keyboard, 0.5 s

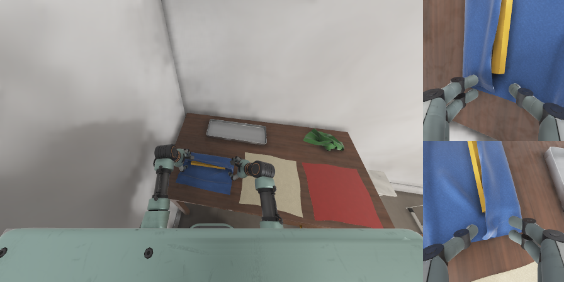R 113 722 324, -39 82 42, 32 -30 90, 45, tips 0 -32 145, 12 30 146, -12 31 147. L -141 723 368, 20 93 31, -10 34 -94, 45, tips 0 32 145, 12 -30 146, -12 -31 147. Base. Head 0 55. Camera 1558, 0 82 57, 100 0 0

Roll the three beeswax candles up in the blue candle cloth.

R> r5 s8 z2 thumb 0 -2 0 index 0 2 0 middle 0 2 0 L> a2 r5 s8 z2 thumb 0 2 0 index 0 -2 0 middle 0 -2 0
